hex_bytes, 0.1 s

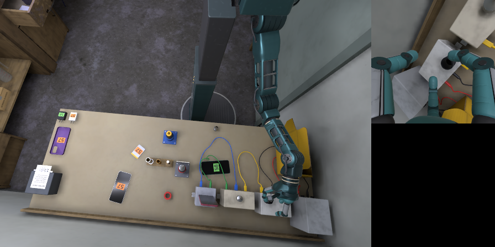R 411 884 -100, -6 84 -54, 8 54 84, 61, tips 0 -39 152, 33 19 152, -34 19 153. Base. Camera 1072, 1 95 30, 100 -1 0

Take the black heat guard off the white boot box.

80081D84380080080094F800800800800800800800800800800800800
